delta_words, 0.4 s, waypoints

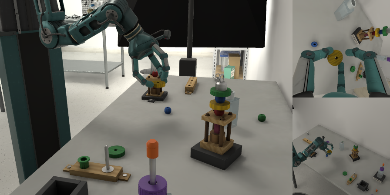R 39 236 856, 45 75 -48, -36 -33 -87, 42, tips 0 -33 152, 19 11 149, -29 17 151. Base. Camera 372, 0 33 94, 100 1 0

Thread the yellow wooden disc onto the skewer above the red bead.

R left 1 up 36 away 98 ccw 4 close 15t500508498i500500499m509494497
